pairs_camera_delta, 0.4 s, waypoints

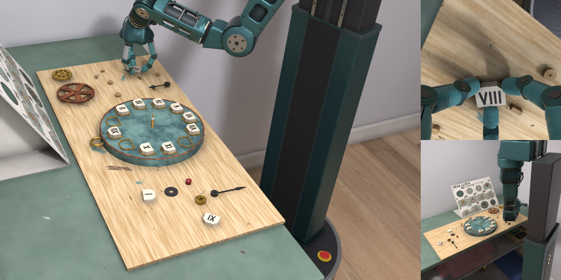R -224 -222 1708, -9 80 60, 50 55 -67, 29, tips 0 -23 153, 20 11 153, -20 12 153. Base. Camera 889, 9 -80 -60

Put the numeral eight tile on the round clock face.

position x=+12 y=-17 z=-42 rotation rx=+0.4 ry=+3.1 rz=+11.2 grip=-17 thumb thumb_x=+0 thumb_y=+4 thumb_z=-1 index index_x=-4 index_y=-3 index_z=-2 middle middle_x=+7 middle_y=-4 middle_z=-3 | base forward=+0 left=+0 turn_left=+0.0
